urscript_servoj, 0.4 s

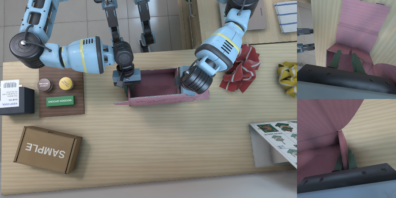R joints 129 24 -101 111 -122 83 -82, 558 -74 26, 60 -6 -80, -12 -99 -1, 11. L joints 136 25 -102 75 -64 94 -49, 557 145 74, -20 -5 -98, 97 -13 -19, 34. Torso joints 364. Base. Camera 694 -33 860, -12 4 -99, 21 98 2
servoj([2.2546, 0.4223, -1.7590, 1.9409, -2.1294, 1.4567, -1.4274]) # right
rq_move(229) # right
servoj([2.3756, 0.4366, -1.7866, 1.3091, -1.1173, 1.6402, -0.8482]) # left
rq_move(175) # left
set_torso([0.364])
set_base([0.000, 0.000, 0.0000])

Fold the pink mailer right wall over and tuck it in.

servoj([2.2289, 0.4105, -1.7953, 1.9361, -2.1889, 1.4447, -1.4016]) # right
rq_move(230) # right
servoj([2.3590, 0.4270, -1.7949, 1.2905, -1.1171, 1.6427, -0.8589]) # left
set_torso([0.363])
set_base([0.000, 0.000, 0.0005])
